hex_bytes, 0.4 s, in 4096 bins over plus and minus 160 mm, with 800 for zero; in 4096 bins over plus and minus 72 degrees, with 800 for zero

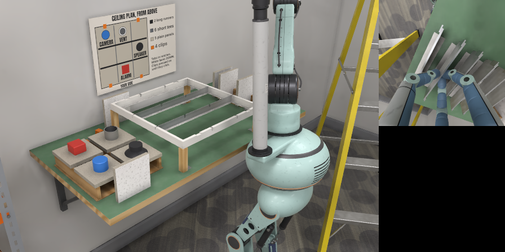R 456 864 1815, -1 100 0, -69 0 72, 4, tips 0 -13 147, 7 5 147, -8 5 147. Base. Camera 891, 0 47 88, 100 0 0

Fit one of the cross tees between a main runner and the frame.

8177FE71D80880B7EBC478009686FE67871965F9C16FF65A800800800
